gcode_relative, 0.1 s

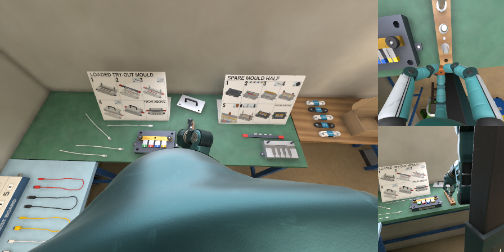R 343 -69 96, 3 -1 -100, -79 -62 -2, 11, tips 0 -14 151, 12 7 151, -12 7 151. Base. Camera 92 -16 821, 45 -11 -89, -24 -97 0

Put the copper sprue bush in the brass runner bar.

G91 G1 X11.5 Y16.3 Z5.4 A0.3 B-2.6 C0.5 S17.1
